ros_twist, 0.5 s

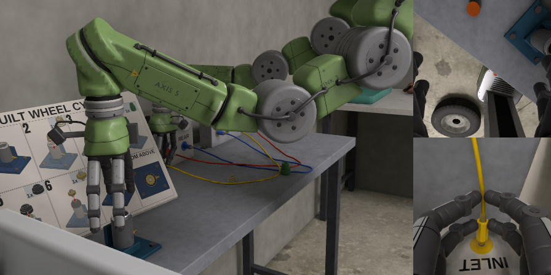R 646 -167 57, 6 8 -99, 32 94 10, 1, tips 18 -7 148, 18 10 148, -18 13 145, -18 -12 145. L 536 378 168, 0 0 -100, 28 -96 0, 126, tips 18 74 147, 18 -74 147, -18 -74 147, -18 74 147. Base. Camera 227 990 453, 22 -94 -26, -97 -22 -4

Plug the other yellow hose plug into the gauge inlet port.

right_twist: {linear: {x: 0.030, y: -0.012, z: 0.004}, angular: {x: -0.02, y: -0.06, z: -0.01}}
right_gripper: {position: 0.000}
right_thumb: {thumb_x: 0.000, thumb_y: 0.000, thumb_z: 0.000}
right_index: {index_x: 0.000, index_y: 0.000, index_z: 0.000}
right_middle: {middle_x: 0.000, middle_y: 0.000, middle_z: 0.000}
right_ring: {ring_x: 0.000, ring_y: 0.000, ring_z: 0.000}
left_twist: {linear: {x: -0.002, y: 0.001, z: 0.001}, angular: {x: 0.00, y: 0.00, z: 0.00}}
left_gripper: {position: 0.126}
left_thumb: {thumb_x: 0.000, thumb_y: 0.000, thumb_z: 0.000}
left_index: {index_x: 0.000, index_y: 0.000, index_z: 0.000}
left_middle: {middle_x: 0.000, middle_y: 0.000, middle_z: 0.000}
left_ring: {ring_x: 0.000, ring_y: 0.000, ring_z: 0.000}
cmd_vel: {linear: {x: -0.001, y: 0.000}, angular: {z: 0.000}}
